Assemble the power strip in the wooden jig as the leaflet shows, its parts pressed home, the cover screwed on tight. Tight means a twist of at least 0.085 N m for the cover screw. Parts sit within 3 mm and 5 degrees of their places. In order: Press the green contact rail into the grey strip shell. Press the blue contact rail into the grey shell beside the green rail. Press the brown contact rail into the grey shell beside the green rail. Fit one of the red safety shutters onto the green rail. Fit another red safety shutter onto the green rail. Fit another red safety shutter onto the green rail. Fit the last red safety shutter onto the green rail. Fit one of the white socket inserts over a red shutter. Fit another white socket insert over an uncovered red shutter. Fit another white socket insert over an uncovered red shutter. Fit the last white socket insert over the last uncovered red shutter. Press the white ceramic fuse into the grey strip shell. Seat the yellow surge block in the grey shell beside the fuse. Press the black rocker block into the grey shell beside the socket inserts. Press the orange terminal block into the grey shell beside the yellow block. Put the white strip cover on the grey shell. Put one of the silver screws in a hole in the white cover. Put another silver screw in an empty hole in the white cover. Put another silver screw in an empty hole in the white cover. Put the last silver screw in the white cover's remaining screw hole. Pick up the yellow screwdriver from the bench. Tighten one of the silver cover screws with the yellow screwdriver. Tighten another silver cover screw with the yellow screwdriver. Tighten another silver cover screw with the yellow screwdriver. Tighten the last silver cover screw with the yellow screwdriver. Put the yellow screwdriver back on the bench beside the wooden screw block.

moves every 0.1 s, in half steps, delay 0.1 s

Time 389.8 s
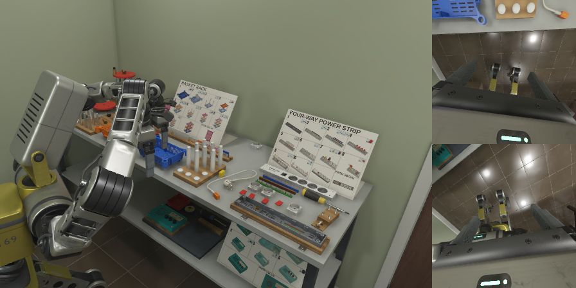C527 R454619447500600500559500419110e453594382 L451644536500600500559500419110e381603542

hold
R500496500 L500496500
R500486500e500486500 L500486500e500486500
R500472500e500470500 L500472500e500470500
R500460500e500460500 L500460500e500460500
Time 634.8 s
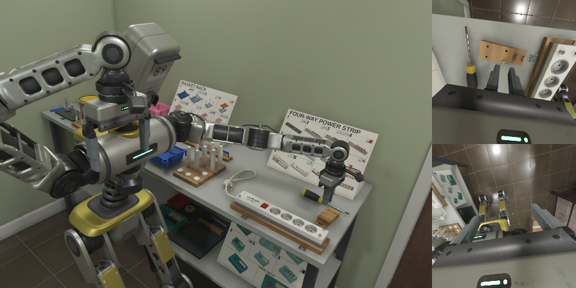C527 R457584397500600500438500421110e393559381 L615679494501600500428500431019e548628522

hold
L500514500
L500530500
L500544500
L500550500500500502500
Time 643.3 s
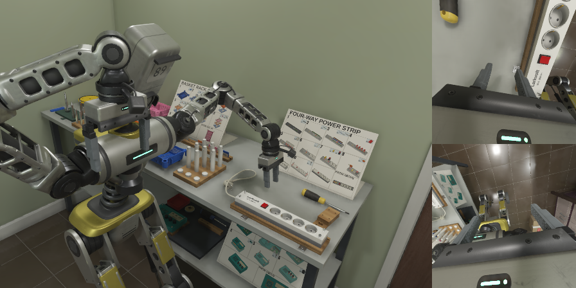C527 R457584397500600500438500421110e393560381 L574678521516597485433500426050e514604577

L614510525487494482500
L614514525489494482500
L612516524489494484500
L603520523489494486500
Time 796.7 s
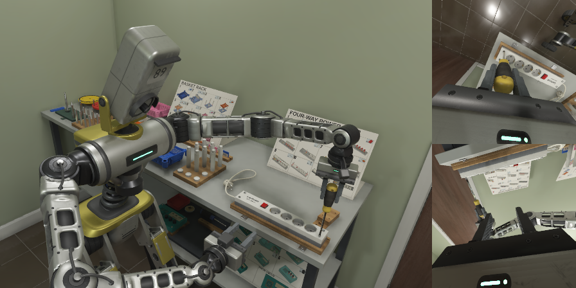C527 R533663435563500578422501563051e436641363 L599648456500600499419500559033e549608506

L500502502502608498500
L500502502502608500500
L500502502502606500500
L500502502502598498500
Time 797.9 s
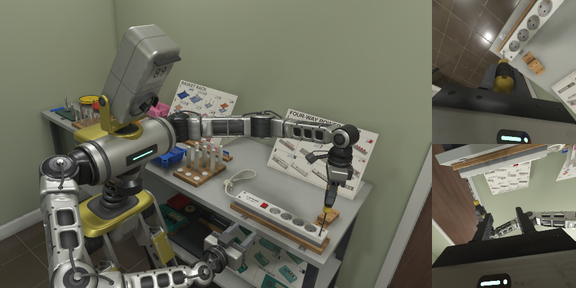C527 R533663435563500578422501563051e436641363 L599648457500600500523500597033e549609507

L500488500502446500500
L500492498500412500500
L500498498500398500500
L502502500500396500500
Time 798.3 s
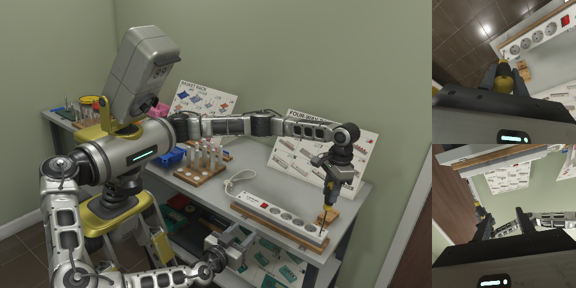C527 R533663435563500578422501563051e436641363 L599646457500600500468500595033e549607506

L500500500500394500500
L500498500500394500500e500494498
L500498500500394500500
L500498498500394500500
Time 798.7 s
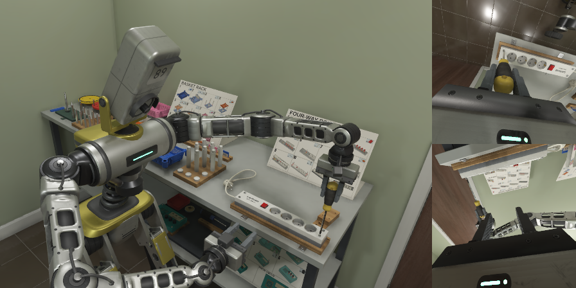C527 R533663435563500578422501563051e436641363 L599646457500600500410500543033e549607506

L502500500500394500500
L502500500500394500500
L500500500500396500500e500498500
L500500500500396500500
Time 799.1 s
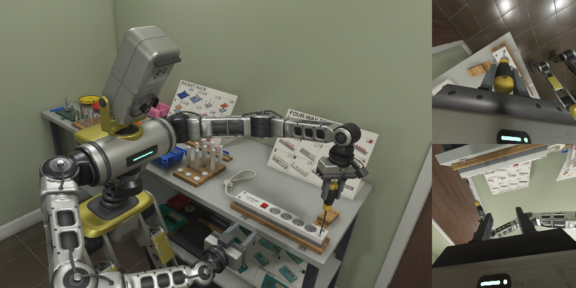C527 R533663435563500578422501563051e436641363 L599646457500600500406500466033e549608505

L500500502500394500500
L500500502500394500500
L500500502500394500500e499496504
L500500500500394500500
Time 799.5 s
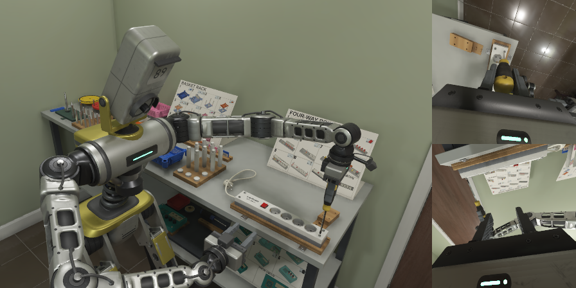C527 R533663435563500578422501563051e436641363 L599647457500600500459500409033e549608505

L500498500500394500500
L498498500500394500500
L498500502500394500500
L500500502500394498500e501498504
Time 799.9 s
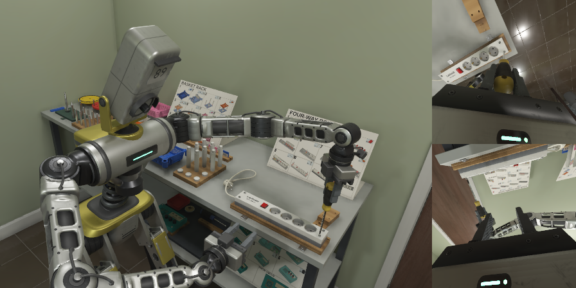C527 R533663435563500578422501563051e436641363 L599646457500600500537500407033e549608505

L500500500500394498500
L498498500500396500500
L498500500498396500500
L500502500500402500500e498498502
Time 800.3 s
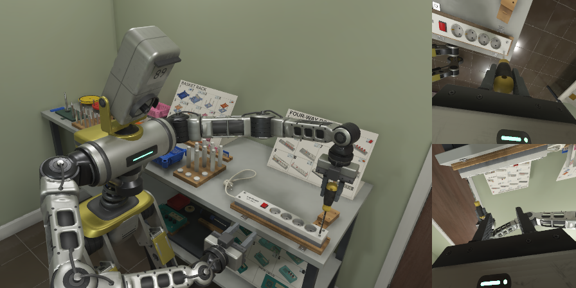C527 R533663435563500578422501563051e436641363 L599646457500600500592500461033e549609506

L500506500500438500500
L500510500500478500500
L500508500500496500500
L500504502
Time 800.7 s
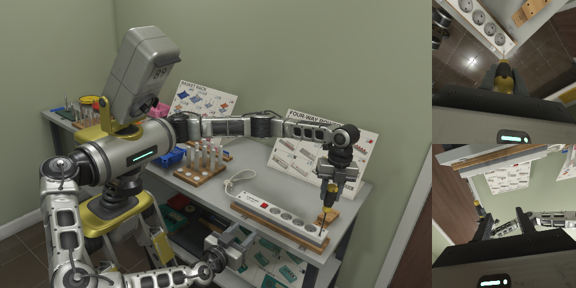C527 R533663435563500578422501563051e436641363 L599648457500600500599500488033e549609507

L500502502
hold
L500502502502508500500
L500502502502544500500
L502502502502584500500
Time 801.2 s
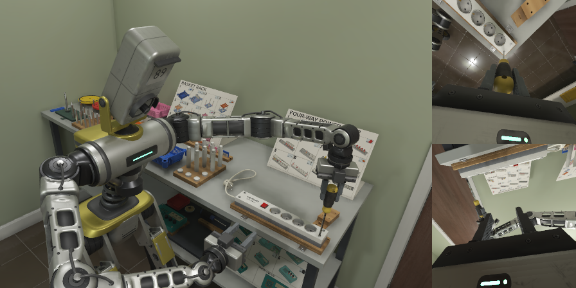C527 R533663435563500578422501563051e436641363 L599648457500600499597500474033e549609507

L502502502502604500500
L500502500502606500500
L500502500502606500500e498494500
L500502500502608500500
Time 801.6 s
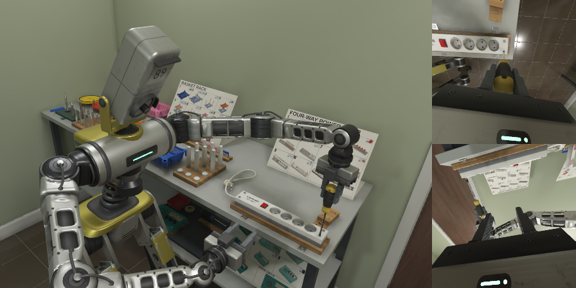C527 R533663435563500578422501563051e436641363 L599648457500600499550499413033e549609507

L502502502502608500500
L500502500502606500500
L500502500502606500500
L500502500502608500500
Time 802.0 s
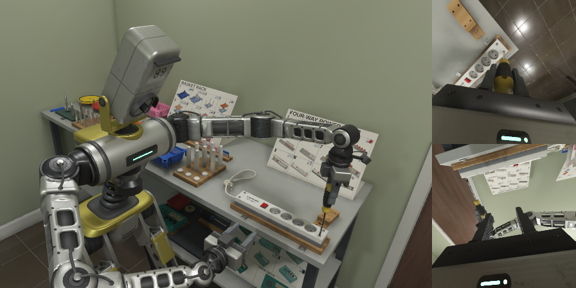C527 R533663435563500578422501563051e436641363 L599648457500600499472499404033e549609506

L500502502502608500500e501494496
L500502502502606500500
L500502502502606500500
L500502500502606500500
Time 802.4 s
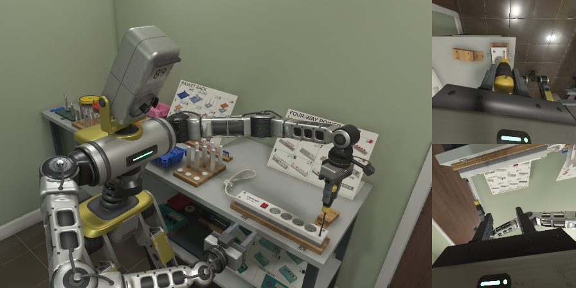C527 R533663435563500578422501563051e436641363 L599648457500600499411499454033e549609506

L500502500502608498500
L500502500502608498500e500494502
L500502502502606498500
L500502502502606500500
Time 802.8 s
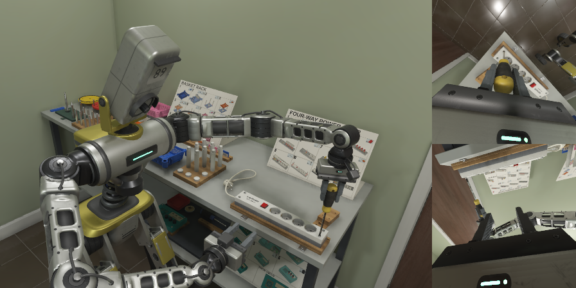C527 R533663435563500578422501563051e436641363 L599648456500600499405500532033e549608507

L500502502502608500500
L500502502502608498500
L500502502502606498500
L500502502502606500500e498494500
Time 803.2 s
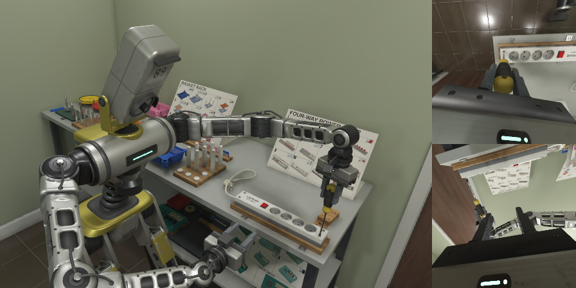C527 R533663435563500578422501563051e436641363 L599648457500600499458501591033e549609507

L500502502502606498500
L500502502502600498500
L500502502502562500500
L502502500502522500500
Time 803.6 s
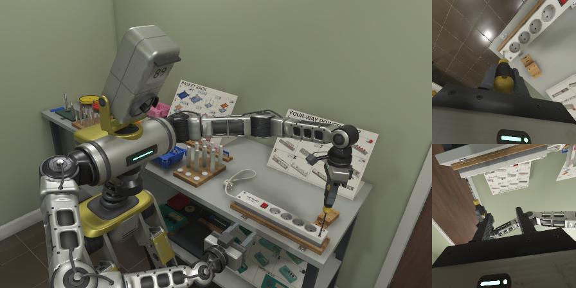C527 R533663435563500578422501563051e436641363 L599648457500600499522501597033e549608507

hold
hold
hold
L500496502502494500500
L500490500502482500500
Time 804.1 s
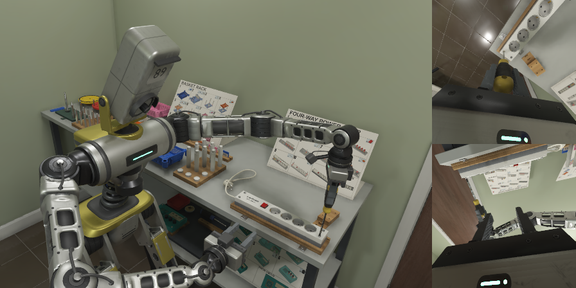C527 R533663435563500578422501563051e436641363 L599648457500600499524501597033e549608507

L500488500502448500500
L500494498502414498500
L500498498500398498500e500496502
L500500500500394500500
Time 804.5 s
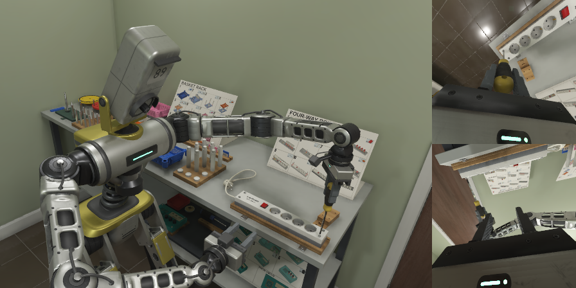C527 R533663435563500578422501563051e436641363 L599647457501600501477500597033e549608506

L500498500498394500500
L502500498498394500500
L502500500500394500500e499496496
L500500500500394500500
